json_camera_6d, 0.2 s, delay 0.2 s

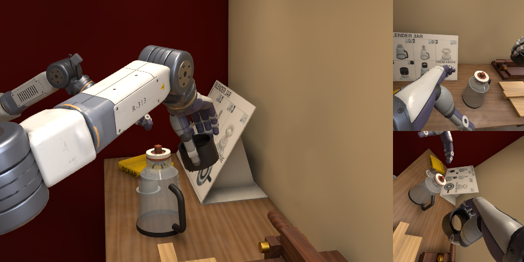R 0 36 872, 30 88 38, 5 -41 91, 63, tips 15 10 125, 22 87 126, 4 87 125, -13 80 122, -28 82 109. L -189 -1 1132, 30 89 -34, -91 16 -39, 96, tips 15 28 114, 21 -121 114, 4 -122 115, -12 -123 112, -28 -118 91. Base. Camera 541, -2 -96 -29
{"right": {"position": [0.000, 0.036, 0.872], "rotation": [-0.953, 0.252, 0.165, 0.050, -0.409, 0.911], "gripper": 0.063, "thumb": [0.015, 0.010, 0.125], "index": [0.022, 0.087, 0.126], "middle": [0.004, 0.087, 0.125], "ring": [-0.013, 0.080, 0.122], "little": [-0.028, 0.082, 0.109]}, "left": {"position": [-0.189, -0.001, 1.132], "rotation": [0.294, -0.425, -0.856, -0.907, 0.157, -0.390], "gripper": 0.096, "thumb": [0.015, 0.028, 0.114], "index": [0.021, -0.121, 0.114], "middle": [0.004, -0.122, 0.115], "ring": [-0.012, -0.123, 0.112], "little": [-0.028, -0.118, 0.091]}, "base": [0.000, 0.000, 0.000]}

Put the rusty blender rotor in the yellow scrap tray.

{"right": {"position": [0.001, 0.036, 0.870], "rotation": [-0.952, 0.250, 0.180, 0.064, -0.411, 0.909], "gripper": 0.048, "thumb": [0.017, 0.051, 0.114], "index": [0.020, 0.063, 0.123], "middle": [0.005, 0.071, 0.123], "ring": [-0.012, 0.077, 0.122], "little": [-0.028, 0.082, 0.109]}, "left": {"position": [-0.196, -0.018, 1.132], "rotation": [0.276, -0.332, -0.902, -0.937, 0.115, -0.329], "gripper": 0.096, "thumb": [0.014, 0.028, 0.113], "index": [0.021, -0.121, 0.114], "middle": [0.004, -0.122, 0.116], "ring": [-0.012, -0.123, 0.112], "little": [-0.029, -0.119, 0.090]}, "base": [0.000, 0.000, 0.000]}
